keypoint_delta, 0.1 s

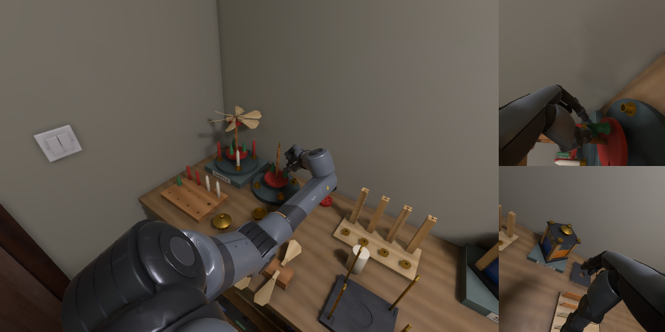R 554 322 0, 0 100 0, 81 0 59, 96, tips 17 -13 122, 29 106 123, 6 107 125, -18 107 121. L 150 523 723, -53 77 35, -27 25 -93, 8, tips 16 -29 123, 25 -60 125, 6 -45 66, -13 -42 58. Base. Head 54 36. Camera 1472, 0 59 81, 100 0 0

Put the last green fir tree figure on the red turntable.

R500500500t500500500 L497482483499502494502499506t500504500i501493500m500501507r500501505 B500500500 E500500
